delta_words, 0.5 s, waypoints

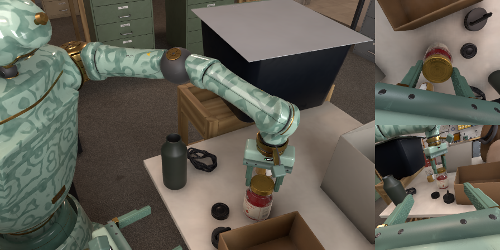R -54 569 376, 80 10 59, 59 0 -81, 106. L 192 609 540, 0 100 0, -97 0 26, 59. Camera 723, 0 62 79, 100 0 0

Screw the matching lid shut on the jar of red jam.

R right 0 L left 1 down 8 away 1 ccw 4 close 10
